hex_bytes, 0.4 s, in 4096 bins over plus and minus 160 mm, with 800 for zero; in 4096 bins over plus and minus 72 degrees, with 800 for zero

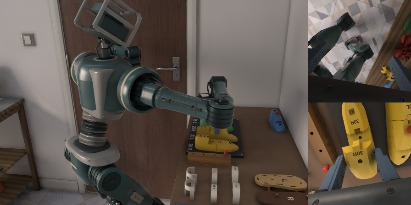R 251 602 1215, 0 100 0, 23 0 97, 50. L -116 514 1493, 1 100 0, 99 -1 -12, 110. Base. Camera 716, -1 36 93, 100 4 0

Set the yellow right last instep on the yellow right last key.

82880D8D67F48037FAA9A800800800800800800000800800800
